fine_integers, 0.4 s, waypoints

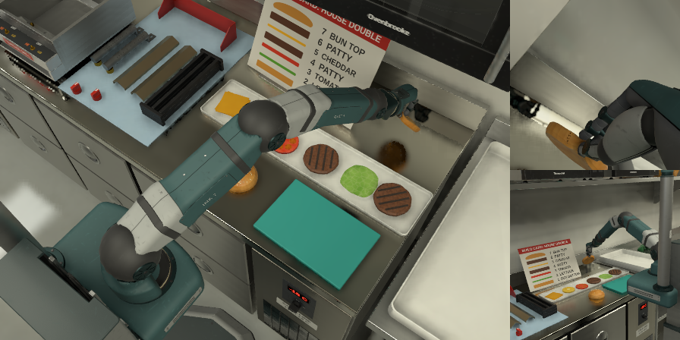R 836 -201 138, 28 -8 -96, 92 -26 29, 0, tips 15 37 125, 22 51 126, 5 51 126. Base. Camera -88 -446 1207, 42 35 -84, 61 -79 -3
83591,-20103,13751,23058,17482,2625,0,1463,3745,12510,2223,5089,12587,455,5090,12585,0,0,0

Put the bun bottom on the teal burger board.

83497,-20088,13877,23039,17477,2658,23,1594,4649,12252,2103,4525,12323,470,4755,12412,-4433,-3,31
